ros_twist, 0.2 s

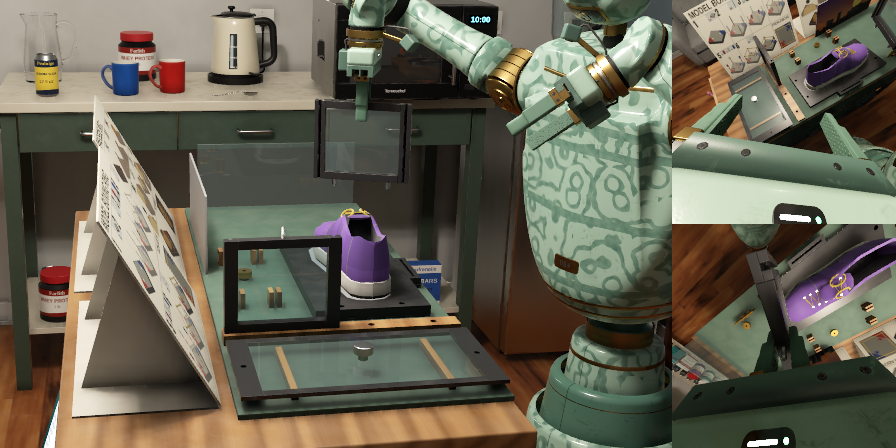R 415 -283 284, 1 1 -100, 66 75 1, 16. L 421 159 333, 60 -50 -63, -79 -51 -35, 110. Base. Camera 1467 1301 647, -51 -81 -29, -85 53 3

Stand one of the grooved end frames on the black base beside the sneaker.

right_twist: {linear: {x: 0.068, y: -0.181, z: -0.096}, angular: {x: -0.01, y: 0.00, z: 1.11}}
right_gripper: {position: 0.000}
left_twist: {linear: {x: 0.000, y: 0.000, z: 0.000}, angular: {x: 0.00, y: 0.00, z: 0.00}}
left_gripper: {position: 0.110}
cmd_vel: {linear: {x: 0.000, y: 0.000}, angular: {z: 0.00}}
